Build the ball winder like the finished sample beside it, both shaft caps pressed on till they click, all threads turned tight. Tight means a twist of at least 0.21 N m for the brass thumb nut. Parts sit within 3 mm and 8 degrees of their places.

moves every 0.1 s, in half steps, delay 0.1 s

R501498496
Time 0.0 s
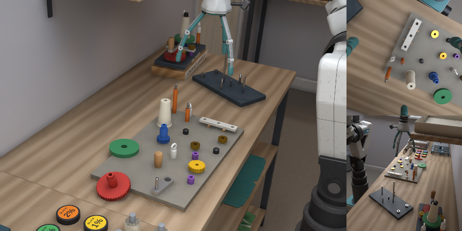C528 R534632580500600500450500413175t500404700i583548700m417548700e607544629

B497503505
B491511517
B481522533
R498496488 B472533548
B465541559
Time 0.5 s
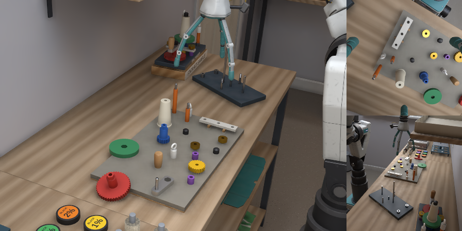C528 R532632568500600499456499410175t500404700i583548700m417548700e602544622

B461545566
B459545569
B460542567
B464538560
B471531549
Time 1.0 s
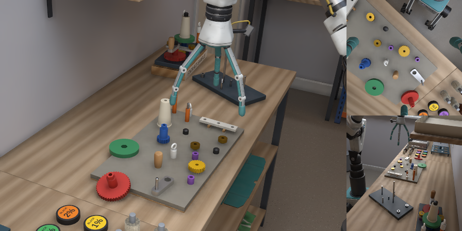C528 R530632511500600501479501402175t500404700i583548700m417548700e584544584

B480522535
B490511519
hold
hold
hold
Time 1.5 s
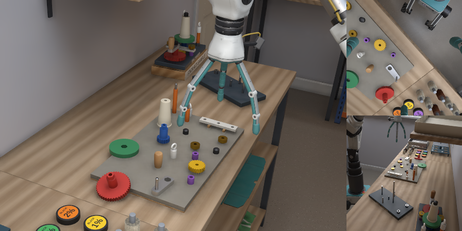C528 R532632494500600500488500401175t500404700i583548700m417548700e581545569

hold
hold
hold
hold
hold
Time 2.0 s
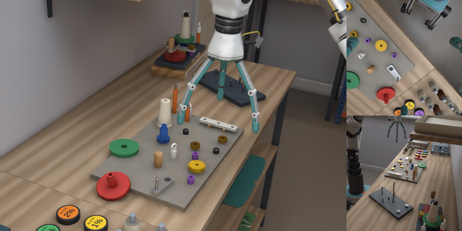C528 R532632495500600500488500401175t500404700i583548700m417548700e580544568

hold
hold
R502492498e497506510
R505476497e490506515
R505456497500500502500e485502520
R505438497e483496522
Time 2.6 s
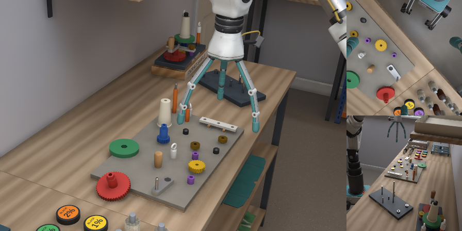C528 R532631494500600500488500401175t500404700i583548700m417548700e580544569

R505428497e483492520
R502432498e481492515
R498440498e478496513
R498454498500500498500e476500513
R498472498e474514514
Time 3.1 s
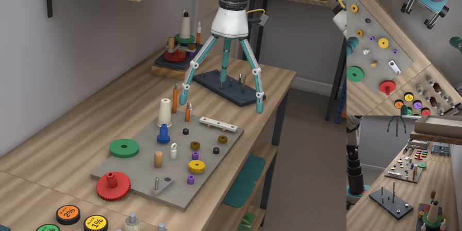C528 R533618494499600500488499401175t500404700i583548700m417548700e577543572

Re480518511
hold
hold
hold
hold
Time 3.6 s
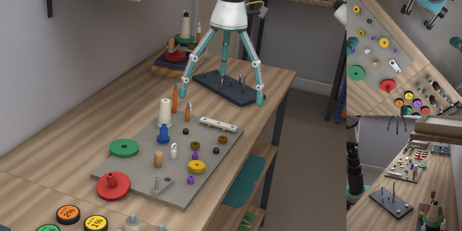C528 R532615494500600500488500401175t500404700i583548700m417548700e573544573

hold
R502498498
R500504500500494500500
R497514504500486500500e492526513
R493528509500472500500e485546520
R487544516498460500500e480566527
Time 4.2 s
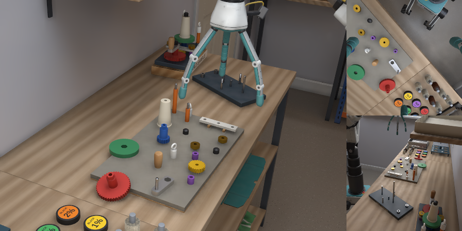C528 R532616495500600499490500400175t500404700i583548700m417548700e573545574

R482558524498448500500e479582533
R479570531498440500500e480594537
R478582537498434502500e484610542
R480590541498430502500e488618541
R481594548500430502500
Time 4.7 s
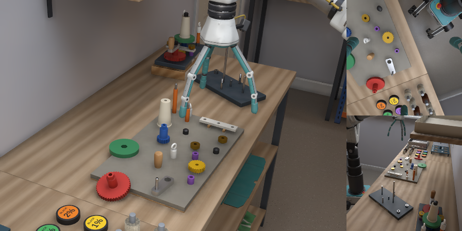C528 R528628500501600498525498403175t500404700i583548700m417548700e568561579

R482594550499432504500e506618541
R486590551501436504500e512618540
R490586551502442502500e517614537
R495576548504450503500e520592529
R496562540504460501500e520570525
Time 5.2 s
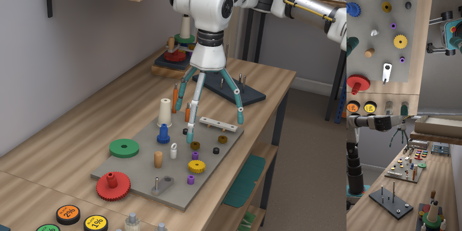C528 R525645509500600498563498422175t500404700i583548700m417548700e569584587

R500544528504470501500e516550517
R501528518e512532512
R501512508502490500500e509518507
hold
hold
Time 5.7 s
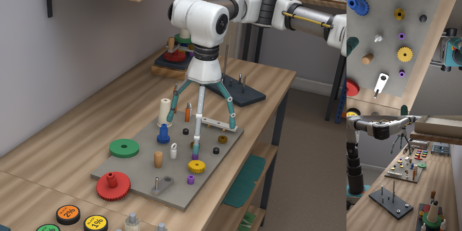C528 R524656516501600500579499439175t500404700i583548700m417548700e571594590

hold
hold
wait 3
R503496494
hold
hold
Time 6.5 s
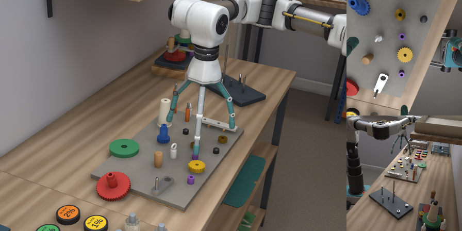C528 R524656516500600500580500440175t500404700i583548700m417548700e571594590

hold
hold
R503512496
R503530496
R502556498
R502570498500502502500t500503500i498499500m502499500
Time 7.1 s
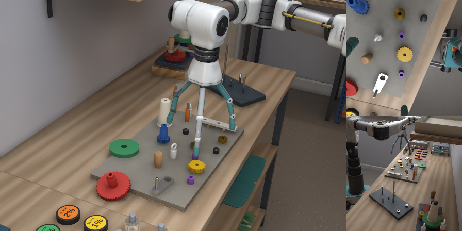C528 R524657516500600500580500440175t500404700i583548700m417548700e571595590

R502568498t500508500i493496500m507496500
R502556498t500512500i490494500m510494500
R502534498t500511500i490495500m510495500
Rt500511500i491495500m509495500
Rt500511500i491495500m509495500
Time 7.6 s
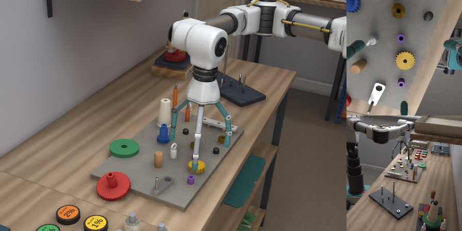C528 R524670516500600500579500439154t500417700i572542700m428542700e572600590

R503500496t500511500i491494500m509494500
Rt500511500i491494500m509494500
Rt500511500i491494500m509494500
Rt500511500i490495500m510495500
Rt500511500i490495500m510495500
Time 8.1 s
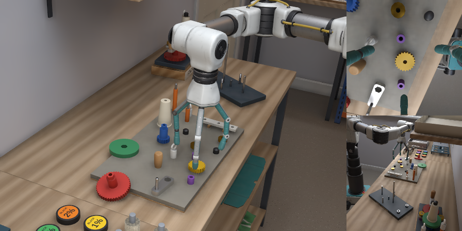C528 R524671516500600500579500439119t500435700i558533700m442533700e572601591

Rt500511500i490495500m510495500
R500498498t500511500i490494500m510494500
Rt500512500i490494500m510494500
Rt500512500i490494500m510494500
Rt500512500i490494500m510494500
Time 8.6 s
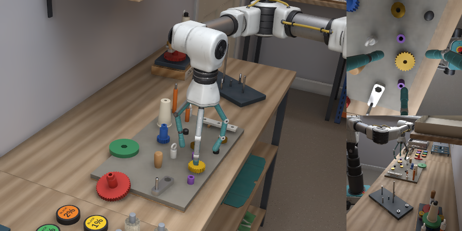C528 R524671516500600500579500439082t500454700i542524700m458524700e572601590

Rt500505500i490494500m510494500
Rt500505500i495497500m505497500
Rt500502500
R503500496500498500500t500501500i499499500m501499500
R503504494500494500500t500501500
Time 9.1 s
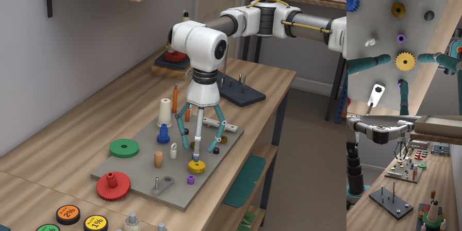C528 R524671516500600500579500439056t500466700i530518700m470518700e572601590

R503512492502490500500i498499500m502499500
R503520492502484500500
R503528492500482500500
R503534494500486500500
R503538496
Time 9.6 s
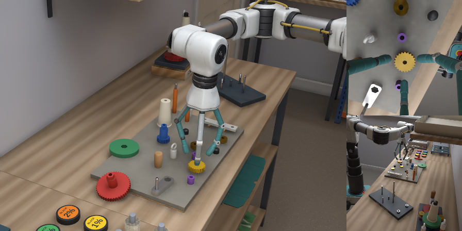C528 R524674515500600500584500445053t500467700i529516700m471516700e572602590

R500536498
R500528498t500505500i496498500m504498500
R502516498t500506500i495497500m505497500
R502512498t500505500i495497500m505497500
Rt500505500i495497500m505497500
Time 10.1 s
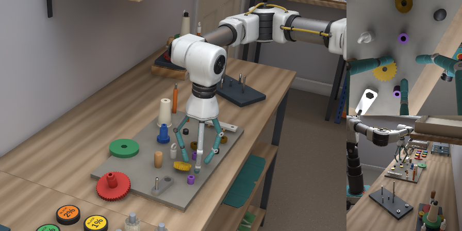C528 R524680515499600500586501448045t500471700i525515700m475515700e572605590

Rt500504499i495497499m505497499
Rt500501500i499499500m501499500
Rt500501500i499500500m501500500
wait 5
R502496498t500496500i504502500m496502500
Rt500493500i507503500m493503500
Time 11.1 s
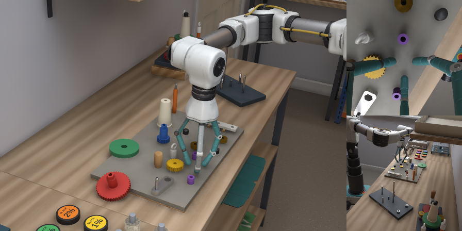C528 R524681515500600500586500448034t500476699i520512700m480512700e572605590

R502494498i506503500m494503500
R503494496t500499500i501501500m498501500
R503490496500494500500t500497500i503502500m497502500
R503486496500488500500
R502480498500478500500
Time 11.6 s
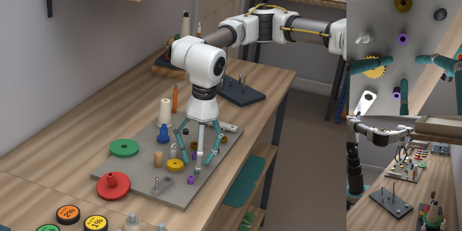C528 R525680515500600500586500448047t500470699i526515700m474515700e572605590

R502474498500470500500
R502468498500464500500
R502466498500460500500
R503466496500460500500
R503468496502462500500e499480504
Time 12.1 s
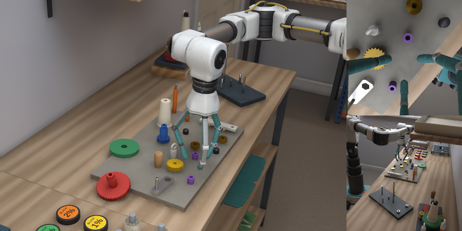C528 R525676515500600500594500467053t500467699i529517700m471517700e572603590

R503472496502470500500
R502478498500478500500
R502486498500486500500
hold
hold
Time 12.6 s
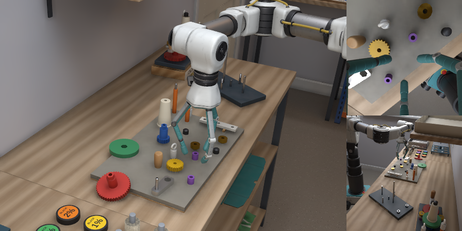C528 R525671515500600500599500486053t500467699i529517700m471517700e572600590

hold
hold
R500490498500508500500
R496484497500516500500
R482478497500528500500
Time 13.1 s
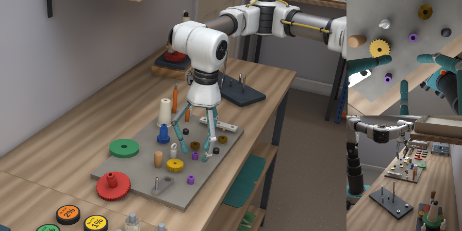C528 R525670515500600500599500486053t500467699i529517700m471517700e572600590

R470482497500538500500
R458490498500544500500
R452502499500548500500
R450508498500548500500
R452512499500546500500
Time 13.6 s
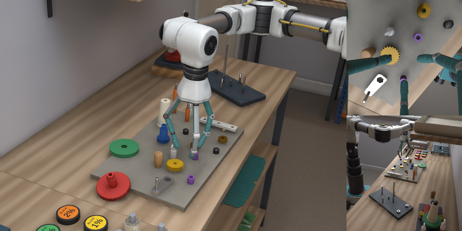C528 R518668515500600500592500460053t500467699i529517700m471517700e569599588

R460510498500538502500
R470508499502530502500
R482504499
R490502499500510500500
R498500498500504500500
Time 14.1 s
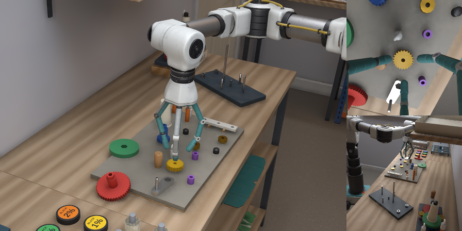C528 R510670515500600500580500440053t500467699i529517700m471517700e566600585

hold
hold
hold
R500502498500504500500
R500510498500508500500
R500518498500514500500
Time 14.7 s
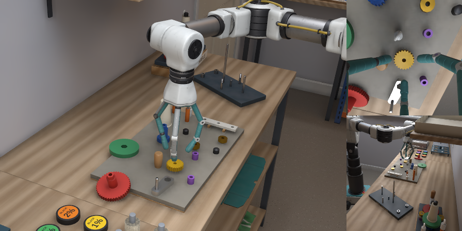C528 R510671515500600500579500439053t500467699i529517700m471517700e566600584

R500526498500518500500
R500534498
R502538498500510500500
R502536498
R502528498t500503500i497498500m503498500
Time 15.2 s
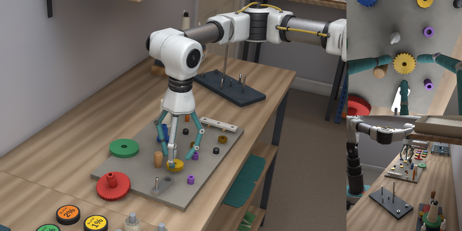C528 R510677515500600500573500432053t500467699i529517700m471517700e566603584

R502518498t500505500i495497500m505497500
R502510498t500505500
Rt500505500i495497500m505497500
Rt500505500i496498500m504498500
Rt500504499i494497498m506497498
